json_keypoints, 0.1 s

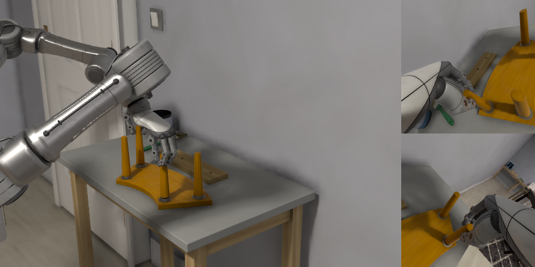R 575 -117 147, 0 1 -100, 32 -95 -1, 15, tips 16 35 135, 26 66 136, 7 67 135, -11 62 132. L 648 147 147, 0 1 -100, -91 41 0, 15, tips 16 -35 134, 25 -68 136, 6 -65 135, -11 -60 131. Base. Camera -197 -1369 745, 55 76 -34, 81 -59 -2
{"right": {"points": [574.8, -118.2, 266.6, 569.6, -100.7, 146.7, 580.8, -134.2, 146.5], "thumb": [15.9, 34.9, 134.6], "index": [26.4, 66.0, 135.8], "middle": [6.9, 66.8, 134.7], "ring": [-10.9, 62.0, 131.5]}, "left": {"points": [647.9, 146.3, 266.9, 632.5, 154.4, 146.8, 664.4, 140.2, 146.9], "thumb": [16.0, -35.2, 134.3], "index": [25.0, -67.8, 136.1], "middle": [5.5, -65.1, 135.4], "ring": [-11.2, -60.4, 131.5]}, "base": [0.0, 0.0, 0.000]}

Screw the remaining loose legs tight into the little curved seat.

{"right": {"points": [574.5, -117.6, 266.7, 566.6, -100.8, 146.7, 582.7, -133.0, 146.6], "thumb": [16.0, 35.1, 133.6], "index": [26.2, 67.1, 135.9], "middle": [6.9, 68.3, 134.7], "ring": [-10.9, 63.1, 131.5]}, "left": {"points": [647.1, 146.4, 266.1, 630.1, 151.1, 146.0, 664.9, 141.4, 146.1], "thumb": [16.1, -34.7, 134.3], "index": [25.0, -68.7, 136.1], "middle": [5.5, -66.1, 135.4], "ring": [-11.2, -61.5, 131.5]}, "base": [0.0, -0.1, 0.000]}
